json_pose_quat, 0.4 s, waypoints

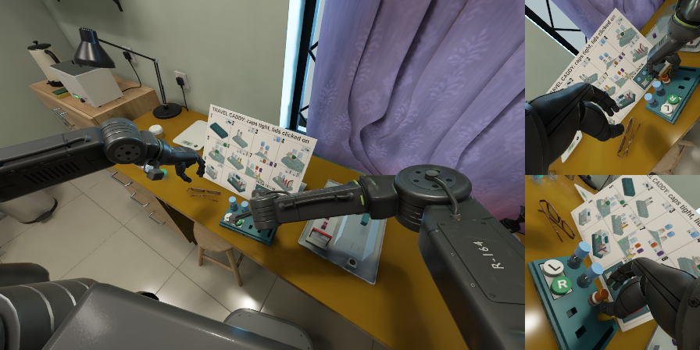R 436 117 833, 5 4 -100, 94 32 6, 29, tips 12 18 104, 20 59 105, 5 59 105, -9 34 53, -18 33 47. L 421 299 963, 0 0 -100, -88 48 0, 20, tips 12 -23 104, 20 -56 105, 6 -56 105, -9 -34 56, -18 -33 50. Base. Head 14 49. Camera 129 22 1370, 64 16 -75, 25 -97 0
{"right": {"position": [0.436, 0.117, 0.833], "rotation": [0.010, 0.581, 0.814, 0.030], "gripper": 0.029, "thumb": [0.012, 0.018, 0.104], "index": [0.020, 0.059, 0.105], "middle": [0.005, 0.059, 0.105], "ring": [-0.009, 0.034, 0.053], "little": [-0.018, 0.033, 0.047]}, "left": {"position": [0.421, 0.299, 0.963], "rotation": [0.001, 0.511, -0.860, 0.000], "gripper": 0.020, "thumb": [0.012, -0.023, 0.104], "index": [0.020, -0.056, 0.105], "middle": [0.006, -0.056, 0.105], "ring": [-0.009, -0.034, 0.056], "little": [-0.018, -0.033, 0.050]}, "base": [0.000, 0.000, 0.000], "head": [0.251, 0.849]}

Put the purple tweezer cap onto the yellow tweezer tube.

{"right": {"position": [0.463, -0.029, 0.858], "rotation": [0.007, 0.614, 0.789, 0.015], "thumb": [0.012, 0.017, 0.104], "middle": [0.006, 0.060, 0.105], "ring": [-0.009, 0.034, 0.055], "little": [-0.018, 0.033, 0.050]}, "left": {"position": [0.421, 0.298, 0.964], "gripper": 0.021, "index": [0.020, -0.055, 0.105], "ring": [-0.009, -0.034, 0.055], "little": [-0.017, -0.033, 0.050]}, "base": [0.000, 0.000, 0.001], "head": [0.248, 0.848]}
